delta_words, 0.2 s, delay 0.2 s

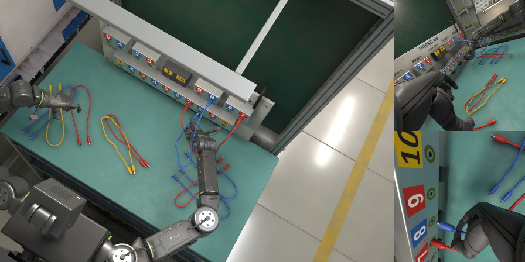R 177 1586 685, -39 14 91, 15 98 -9, 0, tips 15 30 91, 16 44 92, 5 38 52, -8 36 47, -18 35 43. L -287 1449 621, 20 97 -14, -92 14 -37, 42, tips 13 -3 99, 13 -77 100, 5 -37 62, -8 -34 56, -18 -33 50. Base. Camera 1710, 12 92 37, 99 -13 0

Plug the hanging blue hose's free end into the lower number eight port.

R right 5 up 1 away 7 tipaway 0t504523483i505480482m500500500r500500500l500500500 L right 0 open 1t500500500i500500500m500500500l500500500 B500500500
